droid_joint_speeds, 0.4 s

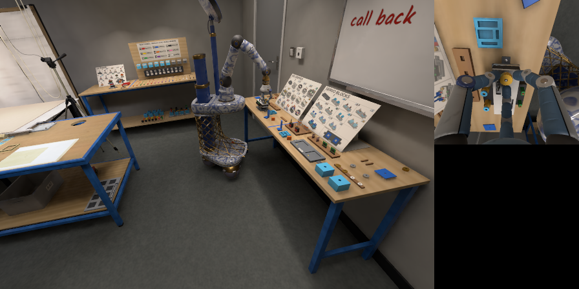R joints 35 20 33 126 -17 38 -166, 414 -36 813, 0 0 -100, -100 7 0, 26, tips 0 -21 146, 18 11 147, -18 10 147. Torso joints 430. Base. Camera 429 -1674 1392, -25 81 -53, 97 24 -9

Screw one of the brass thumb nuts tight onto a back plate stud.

[0.09, 0.04, 0.11, 0.01, -0.12, -0.02, -0.03, 0.96, 0.000, 0.007, -0.004, -0.010, -0.006, -0.007, 0.012, -0.008, -0.008, 0.001, 0.000, 0.000, 0.000]
